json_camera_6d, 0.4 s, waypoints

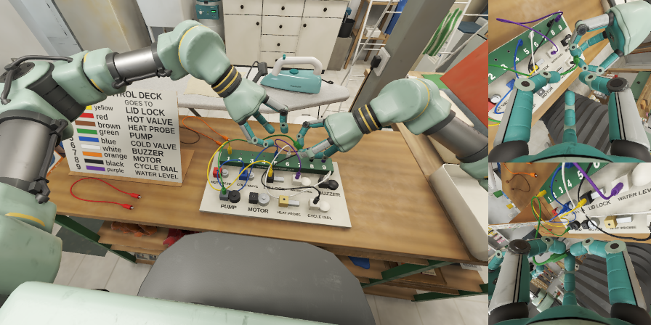R 149 -30 526, -70 38 60, 25 92 -29, 10, tips 0 -15 132, 9 5 130, -12 7 132. L 72 -72 479, 65 54 54, 75 -32 -58, 34, tips 0 25 147, 21 -13 147, -22 -12 147. Base. Camera 1406, 0 -63 -78
{"right": {"position": [0.149, -0.030, 0.526], "rotation": [0.669, 0.054, 0.741, 0.251, 0.923, -0.294], "gripper": 0.010, "thumb": [0.000, -0.015, 0.132], "index": [0.009, 0.005, 0.130], "middle": [-0.012, 0.007, 0.132]}, "left": {"position": [0.072, -0.072, 0.479], "rotation": [0.142, -0.783, 0.605, 0.748, -0.316, -0.584], "gripper": 0.034, "thumb": [0.000, 0.025, 0.147], "index": [0.021, -0.013, 0.147], "middle": [-0.022, -0.012, 0.147]}, "base": [0.000, 0.000, 0.000]}

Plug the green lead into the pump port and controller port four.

{"right": {"position": [0.149, -0.030, 0.526], "rotation": [0.669, 0.054, 0.741, 0.250, 0.923, -0.293], "gripper": 0.007, "thumb": [0.000, -0.013, 0.131], "index": [0.009, 0.005, 0.130], "middle": [-0.011, 0.004, 0.131]}, "left": {"position": [0.084, -0.082, 0.473], "rotation": [0.118, -0.776, 0.620, 0.704, -0.375, -0.603], "gripper": 0.034, "thumb": [0.000, 0.025, 0.147], "index": [0.021, -0.013, 0.147], "middle": [-0.022, -0.012, 0.147]}, "base": [0.000, 0.000, 0.000]}
